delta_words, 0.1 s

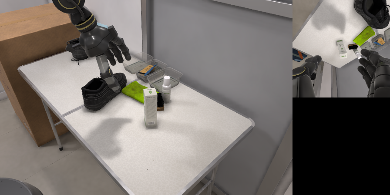R -104 396 678, 37 92 16, 1 -18 98, 117, tips 0 -74 176, 30 67 178, 0 67 178, -30 67 178. Camera 675, -1 60 80, 100 2 0

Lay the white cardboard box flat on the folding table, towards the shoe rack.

R left 9 down 22 away 4 tipaway 2 tipright 8 close 12t500507499i500495500m500495500r500495500
